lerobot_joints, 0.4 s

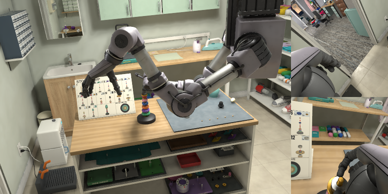R joints 29 -7 70 -45 -87 109, 605 -320 203, 38 -2 -93, -17 -98 -5, 13, tips 15 26 108, 22 63 110, 5 44 64, -12 42 56, -27 38 52. L joints 57 26 95 27 -114 3, 593 424 535, 0 0 -100, -100 0 0, 96, tips 15 12 123, 26 -105 124, 5 -106 125, -16 -106 122, -40 -102 103. Torso joints 801. Base. Camera 254 1270 901, 19 -89 -41, -98 -18 -8
{"right_j1.pos": 28.6, "right_j2.pos": -7.4, "right_j3.pos": 69.9, "right_j4.pos": -44.9, "right_j5.pos": -87.0, "right_j6.pos": 108.6, "right_grip.pos": 13, "right_thumb_x.pos": 14.9, "right_thumb_y.pos": 25.8, "right_thumb_z.pos": 108.4, "right_index_x.pos": 22.3, "right_index_y.pos": 63.3, "right_index_z.pos": 110.0, "right_middle_x.pos": 5.0, "right_middle_y.pos": 44.1, "right_middle_z.pos": 63.9, "right_ring_x.pos": -11.7, "right_ring_y.pos": 41.9, "right_ring_z.pos": 56.4, "right_little_x.pos": -27.4, "right_little_y.pos": 38.5, "right_little_z.pos": 51.9, "left_j1.pos": 56.7, "left_j2.pos": 26.4, "left_j3.pos": 95.3, "left_j4.pos": 27.3, "left_j5.pos": -114.4, "left_j6.pos": 2.5, "left_grip.pos": 100, "left_thumb_x.pos": 15.0, "left_thumb_y.pos": 12.0, "left_thumb_z.pos": 123.1, "left_index_x.pos": 25.9, "left_index_y.pos": -105.4, "left_index_z.pos": 124.4, "left_middle_x.pos": 5.0, "left_middle_y.pos": -106.2, "left_middle_z.pos": 125.3, "left_ring_x.pos": -16.1, "left_ring_y.pos": -106.4, "left_ring_z.pos": 121.7, "left_little_x.pos": -39.7, "left_little_y.pos": -102.0, "left_little_z.pos": 103.2, "t1.pos": 801.0, "forward.pos": 0.0, "left.pos": 0.0, "turn_left.pos": 0.0}

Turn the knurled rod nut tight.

{"right_j1.pos": 48.5, "right_j2.pos": -7.7, "right_j3.pos": 35.1, "right_j4.pos": -39.4, "right_j5.pos": -104.5, "right_j6.pos": 154.4, "right_grip.pos": 0, "right_thumb_x.pos": 15.5, "right_thumb_y.pos": 27.0, "right_thumb_z.pos": 108.3, "right_index_x.pos": 22.4, "right_index_y.pos": 62.4, "right_index_z.pos": 110.1, "right_middle_x.pos": 5.0, "right_middle_y.pos": 44.3, "right_middle_z.pos": 63.8, "right_ring_x.pos": -11.7, "right_ring_y.pos": 42.2, "right_ring_z.pos": 57.0, "right_little_x.pos": -27.4, "right_little_y.pos": 38.7, "right_little_z.pos": 52.5, "left_j1.pos": 56.8, "left_j2.pos": 26.5, "left_j3.pos": 95.2, "left_j4.pos": 27.4, "left_j5.pos": -114.5, "left_j6.pos": 2.5, "left_grip.pos": 100, "left_thumb_x.pos": 15.0, "left_thumb_y.pos": 11.9, "left_thumb_z.pos": 123.1, "left_index_x.pos": 25.9, "left_index_y.pos": -105.4, "left_index_z.pos": 124.4, "left_middle_x.pos": 5.0, "left_middle_y.pos": -106.2, "left_middle_z.pos": 125.3, "left_ring_x.pos": -16.1, "left_ring_y.pos": -106.4, "left_ring_z.pos": 121.7, "left_little_x.pos": -39.7, "left_little_y.pos": -102.0, "left_little_z.pos": 103.2, "t1.pos": 800.8, "forward.pos": 0.0, "left.pos": 0.0, "turn_left.pos": 0.0}
